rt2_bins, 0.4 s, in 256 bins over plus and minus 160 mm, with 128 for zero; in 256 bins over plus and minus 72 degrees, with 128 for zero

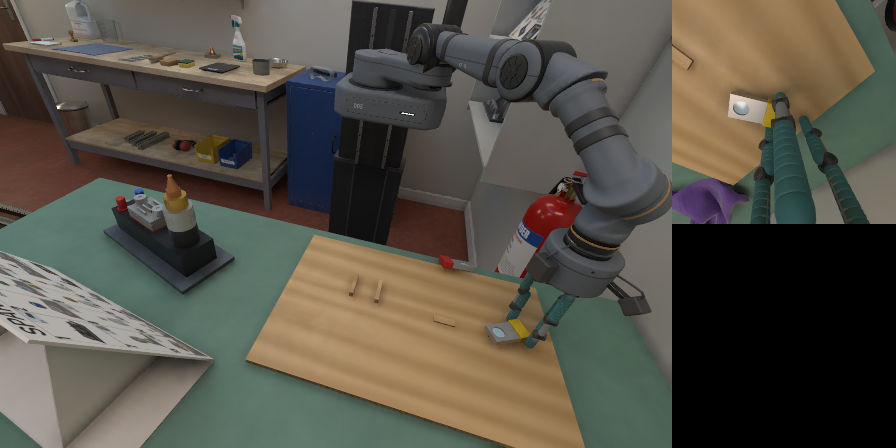R 556 419 26, 1 0 -100, -100 7 -1, 47. Base. Camera 1008 124 507, -78 -16 -60, -26 96 8

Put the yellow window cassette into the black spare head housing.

0 128 126 139 128 128 128 174 128 128 128
